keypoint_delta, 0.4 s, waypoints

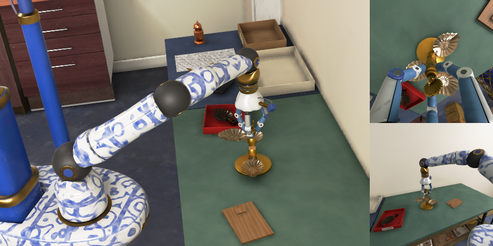R 106 1016 1534, 1 100 0, -97 1 -25, 26, tips 0 -21 146, 21 7 146, -17 11 146. Base. Camera 1159, -6 53 84, 99 10 0

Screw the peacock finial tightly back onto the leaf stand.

R494442497532498509476500494t500484500i513511500m484508500 B500500500
